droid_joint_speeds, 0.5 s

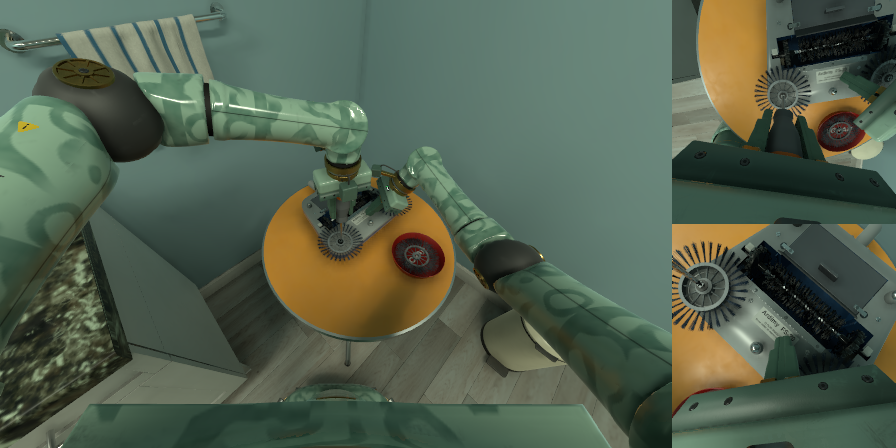R joints 58 10 -31 51 89 -99 -53, 611 -106 811, 3 51 -86, 99 12 11, 0. L joints 107 4 -111 77 128 -86 114, 507 -12 931, 1 0 -100, 34 -94 0, 32. Torso joints 305. Base. Head 0 52. Camera 153 0 1334, 62 0 -79, 0 -100 0

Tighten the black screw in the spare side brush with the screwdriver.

[0.00, 0.04, 0.00, 0.16, 0.07, -0.12, 0.15, 1.00, 0.11, 0.04, 0.07, 0.07, 0.09, -0.10, -0.05, 1.00, 0.000, 0.000, 0.000, 0.000, 0.00, 0.00]
